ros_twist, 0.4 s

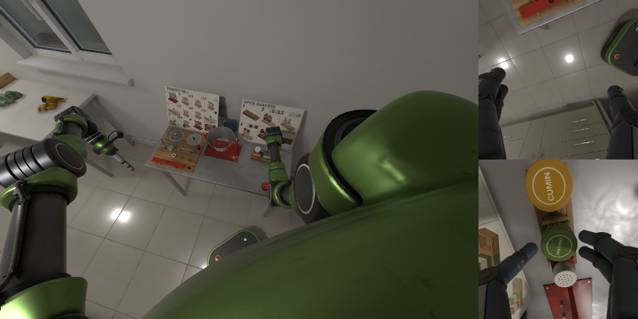R 501 -513 920, -4 4 -100, -66 75 6, 53, tips 0 -36 145, 12 34 147, -12 34 146. L 717 244 1141, 4 1 -100, -94 -34 -4, 126, tips 0 75 145, 12 -74 147, -12 -74 147. Base. Camera 93 -36 1802, 43 -26 -86, -52 -86 0

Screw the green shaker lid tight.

right_twist: {linear: {x: 0.001, y: 0.000, z: -0.008}, angular: {x: 0.01, y: 0.00, z: 0.03}}
right_gripper: {position: 0.054}
right_thumb: {thumb_x: 0.000, thumb_y: 0.000, thumb_z: 0.000}
right_index: {index_x: 0.000, index_y: 0.000, index_z: 0.000}
right_middle: {middle_x: 0.000, middle_y: 0.000, middle_z: 0.000}
left_twist: {linear: {x: 0.000, y: 0.000, z: 0.000}, angular: {x: 0.00, y: 0.00, z: 0.00}}
left_gripper: {position: 0.126}
left_thumb: {thumb_x: 0.000, thumb_y: 0.000, thumb_z: 0.000}
left_index: {index_x: 0.000, index_y: 0.000, index_z: 0.000}
left_middle: {middle_x: 0.000, middle_y: 0.000, middle_z: 0.000}
cmd_vel: {linear: {x: 0.000, y: 0.000}, angular: {z: 0.000}}
